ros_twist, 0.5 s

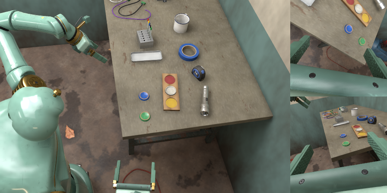R 414 -156 215, 39 92 -8, 92 -39 6, 110. L 413 353 255, 62 -14 -77, 12 -96 26, 110. Camera 312 -430 1142, 21 49 -85, 94 -33 4

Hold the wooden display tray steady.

right_twist: {linear: {x: 0.012, y: 0.013, z: -0.002}, angular: {x: 0.00, y: 0.00, z: 0.00}}
right_gripper: {position: 0.110}
left_twist: {linear: {x: 0.002, y: -0.003, z: -0.002}, angular: {x: -0.02, y: 0.02, z: -0.05}}
left_gripper: {position: 0.104}
